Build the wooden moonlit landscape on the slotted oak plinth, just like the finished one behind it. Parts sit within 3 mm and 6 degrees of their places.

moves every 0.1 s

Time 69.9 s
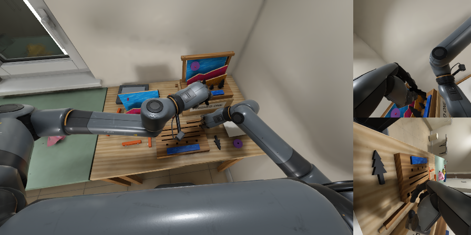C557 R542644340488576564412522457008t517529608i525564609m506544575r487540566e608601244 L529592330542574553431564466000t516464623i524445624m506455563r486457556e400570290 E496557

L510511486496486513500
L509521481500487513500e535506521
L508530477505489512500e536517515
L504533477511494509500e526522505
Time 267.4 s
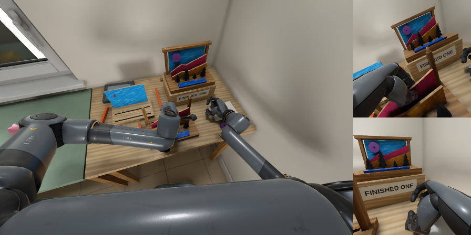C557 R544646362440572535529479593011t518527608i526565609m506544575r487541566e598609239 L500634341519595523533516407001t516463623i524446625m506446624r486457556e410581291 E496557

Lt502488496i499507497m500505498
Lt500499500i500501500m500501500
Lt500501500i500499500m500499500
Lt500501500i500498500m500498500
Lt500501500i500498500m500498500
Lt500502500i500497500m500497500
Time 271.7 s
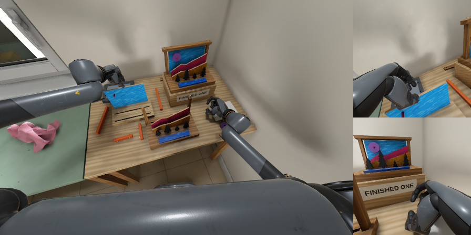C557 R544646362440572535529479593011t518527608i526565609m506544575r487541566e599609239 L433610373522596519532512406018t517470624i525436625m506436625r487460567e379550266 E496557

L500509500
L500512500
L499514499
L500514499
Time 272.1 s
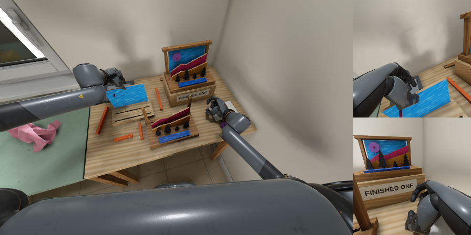C557 R544646362440572535529479593011t518527608i526565609m506544575r487541566e599609239 L433615373521596519531512406018t517470624i525436625m506436625r487460567e380553267 E496557

L500513500
L500510500
L500506500
L500502500
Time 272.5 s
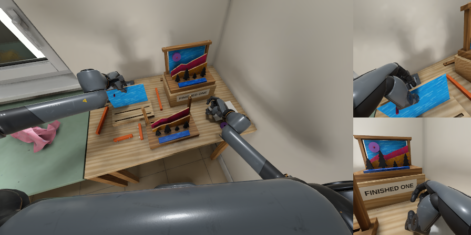C557 R544646362440572535529479593011t518527608i526565609m506544575r487541566e599609239 L433619373521596519531512406018t517470624i525436625m506436625r487460567e380555267 E496557

hold
hold
Lt500496500i500505499m500503500
Lt500494500i499507499m500505500
Lt500494500m500505500
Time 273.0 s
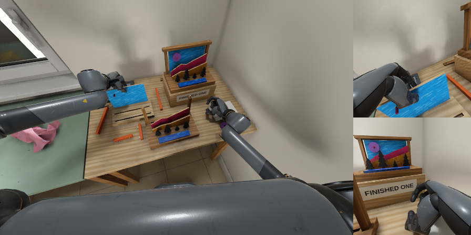C557 R544646362440572535529479593011t518527608i526565609m506544575r487541566e599609239 L433620373521596519531512406015t517469624i525438625m506437625r487460567e380556267 E496557

Lt500494500i500505500m500505500
Lt500495500i500504500m500505500
Lt500495500i500505500m500506500
Lt500500499i500499500m500503500
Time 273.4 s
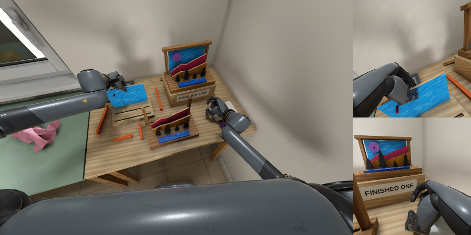C557 R544646362440572535529479593011t518527608i526565609m506544575r487541566e599609239 L433619373521596519532512406003t516463624i524444625m506444625r487460567e380555267 E496557

Lt501491497i500504499m500503498r500500499
Lt502482493i499507497m500506496r500500497
Lt503477491i499511496m500509495
L500498500m500509495r500500497
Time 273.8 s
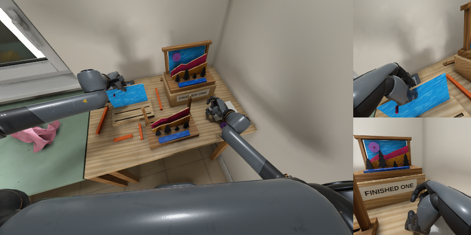C557 R544646362440572535529479593011t518527608i526565609m506544575r487541566e599609239 L433620373521596519531512406001t516462623i524444625m506444625r487459565e380555267 E496557

L500490500m500510495r500500497
L501478500r500500497
L504466499499500500500r500500497
L508459497497500499500e499476501
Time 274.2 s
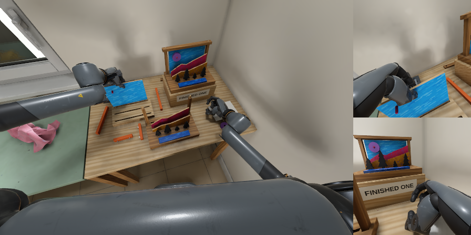C557 R544646362440572535529479593011t518527608i526565609m506544575r487541566e599609239 L434611373522596519532511406001t516461623i524444625m506444625r487459561e380551266 E496557

L518456494496500498500r500500497
L527457491495500498500
L532460490494500497500
L536462489494501497500i499511495r500499498
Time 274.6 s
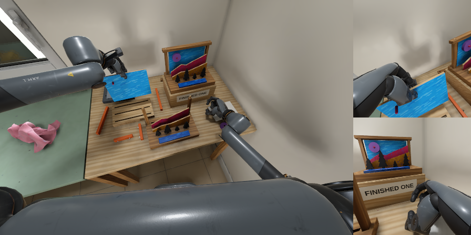C557 R544646362440572535529479593011t518527608i526565609m506544575r487541566e598609239 L444593369525596512532503405001t516461623i524444625m506444625r487459558e381544269 E496557

L538465488494501497500
L539467488494500497500e511488519
L541468487494500497500i499511496r500498499e513488521
L542471487494501497500e515490522
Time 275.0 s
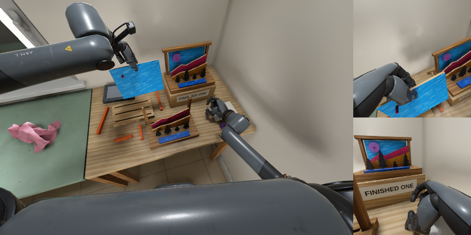C557 R544647362440572535529479593011t518527608i526565609m506544575r487541566e598609239 L462579363530595503531494405000t516461623i524444624m506444625r487458557e386540278 E496557

L543475486493501497500
L544479486493500497500
L541488488493500497500
L533498490494501497500
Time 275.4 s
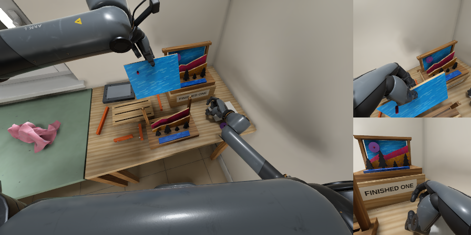C557 R544647362440572535529479593011t518527608i526565609m506544575r487541566e598609239 L481571357534594493530482406000t516461623i524444625m506445625r486457556e394537288 E496557

L521507494496501497500
L509512497497500498500
L502509499
hold
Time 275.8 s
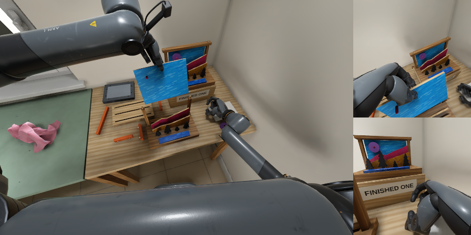C557 R544647362440572535529479593011t518527608i526565609m506544575r487541566e598609239 L487574355536592488529477407000t516461623i524444625m506445624r486457556e397539292 E496557

hold
L500499499
L500500499
L499507500
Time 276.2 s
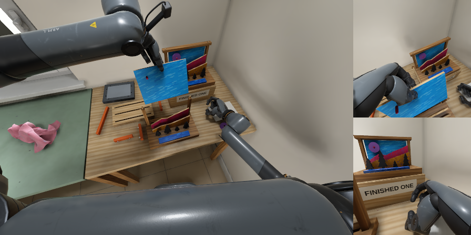C557 R544647362440572535529479593011t518527608i526565609m506544575r487541566e598609239 L487574355536593489529477407000t516461623i524444625m506445624r486457556e397539292 E496557

L499516501
L500526501499501499500e499507499
L500533501e499510499
L499537501499500499500
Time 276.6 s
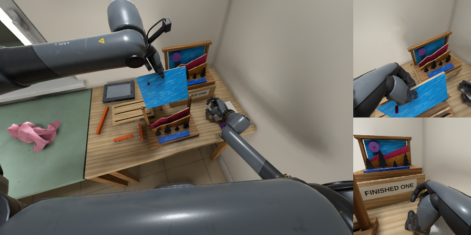C557 R544646362440572535529479593011t518527608i526565609m506544575r487541566e598609239 L487584355537592487528476407000t516461623i524444625m506445624r486457556e396542291 E496557

L499540501499500499500
L499542501499501499500
L500541501499501499500
L500536501499500499500
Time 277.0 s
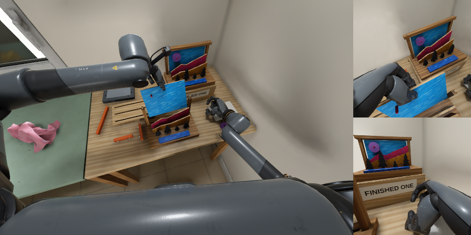C557 R544646362440572535529479593011t518527608i526565609m506544575r487541566e598609239 L487600356538591485527474407000t516461623i524444625m506445624r486457556e396551291 E496557

L500530500499500499500
L500522500
L499514500
L499507500
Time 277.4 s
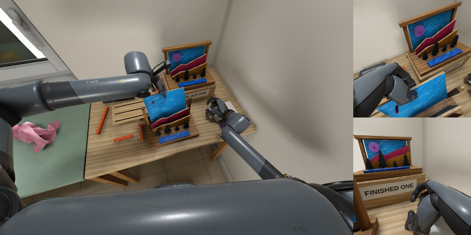C557 R544646362440572535529479593011t518527608i526565609m506544575r487541566e598609239 L486613356539591484527473407000t516461623i524444625m506445624r486457556e397557290 E496557

hold
hold
hold
L501502500499500499500e500498500
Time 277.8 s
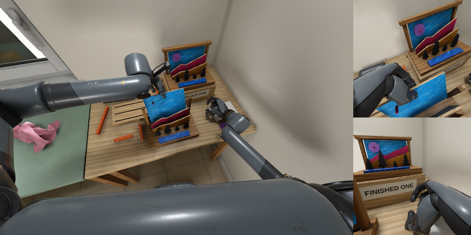C557 R544646362440572535529479593011t518527608i526565609m506544575r487541566e598609239 L486614356539591484527473407000t516461623i524444625m506445624r486457556e397557290 E496557

L501504500e500499500
L500505500500500499500e499501499
L500504500
L500503500
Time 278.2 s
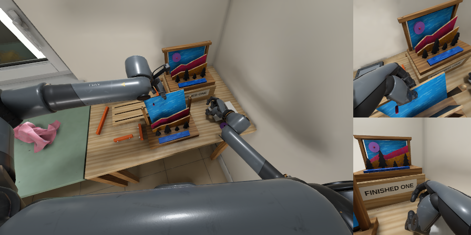C557 R544646362440572535529479593011t518527608i526565609m506544575r487541566e598609239 L487616356540590484526472408000t516461623i524444625m506445624r486457556e397557290 E496557

L500503499
L500502499
L500501500
hold
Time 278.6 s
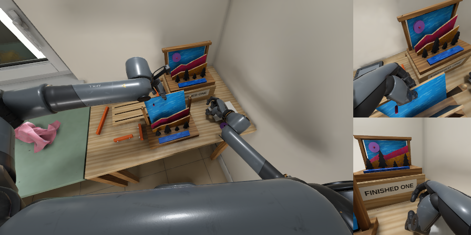C557 R544646362440572535529479593011t518527608i526565609m506544575r487541566e598609239 L487617356540590484526472408000t516461623i524444625m506445624r486457556e397558290 E496557

L499501501
L499501503
L499502503
L499501503
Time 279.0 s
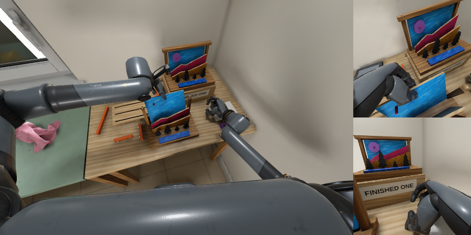C557 R544646362440572535529479593011t518527608i526565609m506544575r487541566e598609239 L486617357540590484526472408000t516461623i524444625m506445624r486457556e397558291 E496557

L499500500501500500500
L501499496503500501500
L501498494505500501500
L502498493505500501500
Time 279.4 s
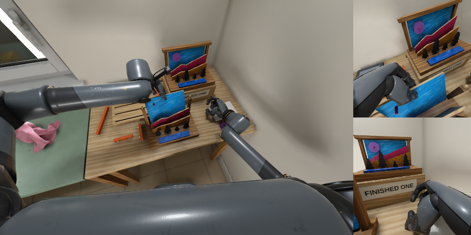C557 R544646362440572535529479593011t518527608i526565609m506544575r487541566e598609239 L487617357539591487526475407000t517462623i524444625m506445624r486457556e397559290 E496557

L502499493504500501500
L502499494504500501500
L501499494504500501500
L501498494505500501500
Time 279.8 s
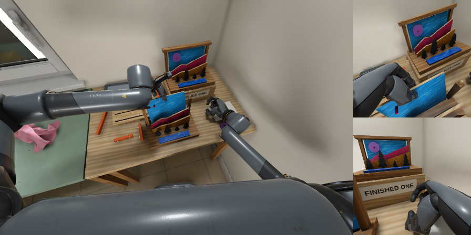C557 R544646362440572535529479593011t518527608i526565609m506544575r487541566e598609239 L487617354537593494527483405000t516462623i524444625m506445624r486457556e396560289 E496557

L501499494504500501500
L501499494504500501500
L501500495504500501500
L501500494504500501500
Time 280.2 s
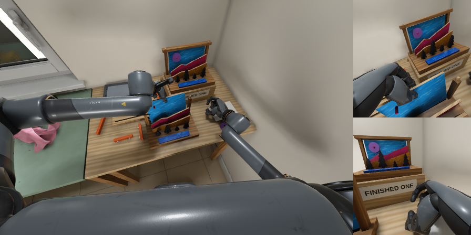C557 R544646362440572535529479593011t518527608i526565609m506544575r487541566e598609239 L488616352536593500527489404000t517462623i524444625m506445624r486457556e395561288 E496557

L500500494503500501500
L500499495503500501500
L501500494504500501500
L501500494504500501500
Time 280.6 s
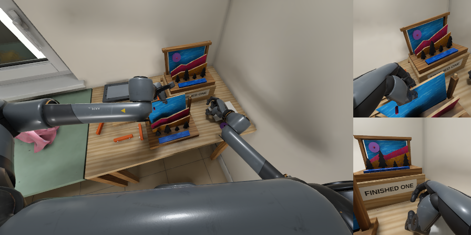C557 R544646362440572535529479593011t518527608i526565609m506544575r487541566e598609239 L488616350534594504527494404000t516462623i524444625m506445624r486457556e394562287 E496557

L500500495503500501500
L499500495502499501500
L498500495502499501500e499498499
L499499496502500501500t504480492i499512495m500509496
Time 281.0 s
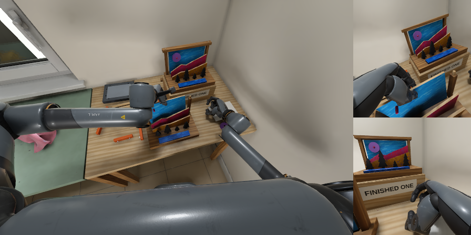C557 R544647362440572535529479593011t518527608i526565609m506544575r487541566e598609239 L488617347533594509528499404000t516462623i524445625m506445624r486457556e394563286 E496557

L501500497502500502500
L504502497502500502500
L505502498501500502500
L504502499500499503500
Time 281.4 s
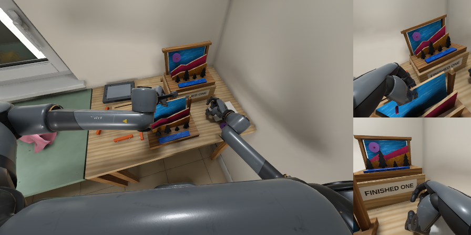C557 R544647362440572535529479593011t518527608i526565609m506544575r487541566e598609239 L488617346530595512528503404000t517462623i524445625m506445624r486457556e395564287 E496557

L503502499500499503500
L503502499501500502500
L503503499501500502500
L502504499
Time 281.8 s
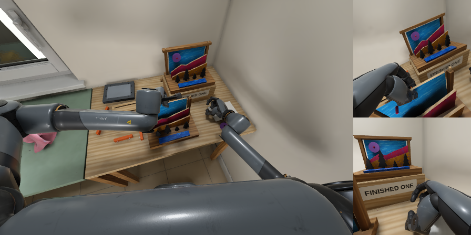C557 R544647362440572535529479593011t518527608i526565609m506544575r487541566e598609239 L490619346526596513529505404000t517462623i524445625m506445625r486457556e398565289 E496557

L502504499501500500500
L502503499501500500500
L501502499
hold
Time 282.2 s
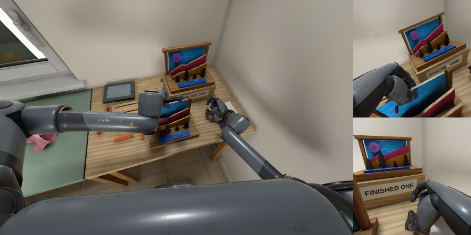C557 R544647362440572535529479593011t518527608i526565609m506544575r487541566e598609239 L491620346526596514529506404000t517462623i524445625m506445624r486457556e398566289 E496557

hold
Lt502490497i500506498m500504498
Lt499500500i500501500m500501500
Lt500501500i500499500m500499500
Lt500501500i500498500m500498500
Lt500501500i500498500m500497500
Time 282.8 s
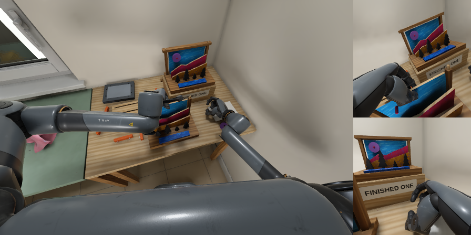C557 R544647362440572535529479593011t518527608i526565609m506544575r487541566e598609239 L491620346526596514529506404004t517464624i524443625m506443625r486457556e398566289 E496557

Lt500502500i500497500m500497500
Lt500504500i500496500m500496500r500502504
Lr500501505
Lr500501505
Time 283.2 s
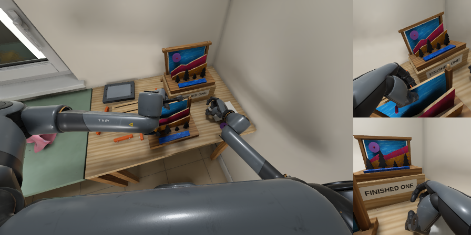C557 R544647362440572535529479593011t518527608i526565609m506544575r487541566e598609239 L491620346526596514529506404012t517467624i525439625m506439625r487458559e398566289 E496557

Lr500501506
R501495499499502500500 L499495499
R503487497498505499500 L496485498r500501504
R505482493497508499500t500494500i501506500 L495474499501501500500
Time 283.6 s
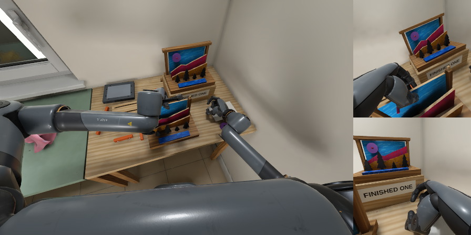C557 R545644361442573536532480593011t518527608i526565609m506544575r487541566e598609238 L490618345526596513529506404013t516468624i525439625m506439625r487459565e397565288 E496557

R509482488495511499500t500489500i501511500 L497465501502502498500r500500502e492481498
R513487484493514498500i501511500 L501462506504503494500r500500501e490480496
R516492482492516498500t500493500 L505464514507506490500
R518496481491516498500 L504472520510508488500
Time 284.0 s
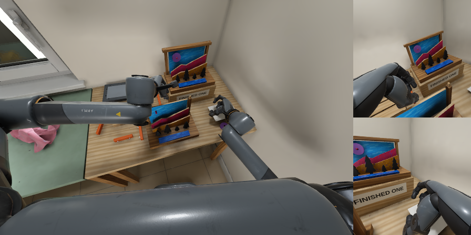C557 R550638355451578540550488586027t517517608i527577609m506544575r487541566e594611231 L490602349534592518524510403013t517468624i525439625m506439625r487459567e393558286 E496557

R518501480491516498500 L498481522512508488500
R518505479492517498500e488502484 L490490522513508490500
R518508479492517498500e487502486 L481499521515508493500
R518512480491516498500e486504488 L474509517516507496500
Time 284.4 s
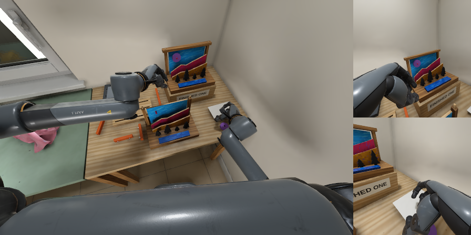C557 R558640347462583541567495574029t517515608i527577609m506544575r487541566e589612223 L488596357549583528516523404013t517468624i525439625m506439625r487459567e387560278 E496557

R518517480491516498500e485505490 L467520511517507500500
R515520483492515498500e485505493 L463529505516507503500
R511522486493513498500e486504496 L463535499513507506500
R508522491495510498500e488504499 L465539494510506508500
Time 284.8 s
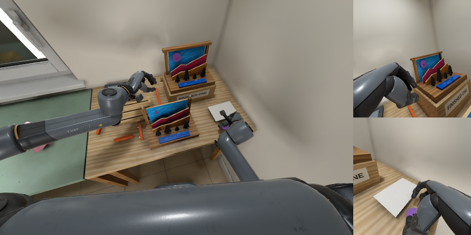C557 R566648339474589537584502554029t517515608i527577609m506544575r487541566e582614220 L472606362550575543503548412013t517468624i525439625m506439625r487459567e381568263 E496557

R505519495496507499500e491503501 L469542489508506508500
R502513498498504499500e495502502 L474541487506505508500
L479536488504504507500
L486528490502503505500
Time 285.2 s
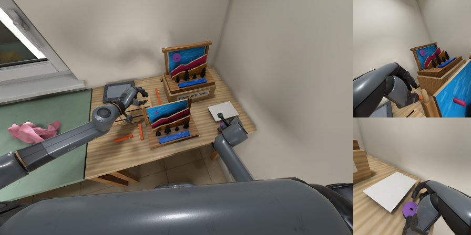C557 R568654337478591536588502548029t517515608i527577609m506544575r487541566e580615220 L461622358545577546492555417013t517468624i525439625m506439625r487459567e382581248 E496557

L492520492501502504500
L496512495
hold
hold
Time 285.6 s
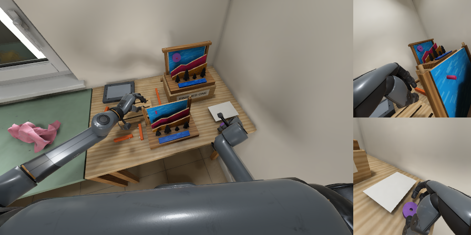C557 R568654337478591536587502548029t517515608i527577609m506544575r487541566e580615220 L457630355542578546487556418013t517468624i525439625m506439625r487459567e385588242 E496557

hold
L500500500
R500501500
R500503500
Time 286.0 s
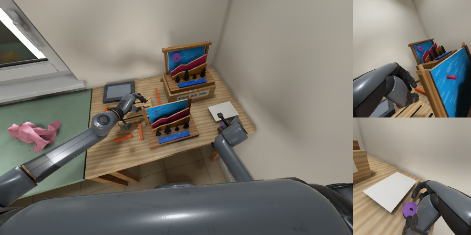C557 R568654337478591536587502548029t517515608i527577609m506544575r487541566e580615220 L457630355542578546487556418013t517468624i525439625m506439625r487459567e385588241 E496557

R500504500499500501500
R499505500
R500505500
R500505500
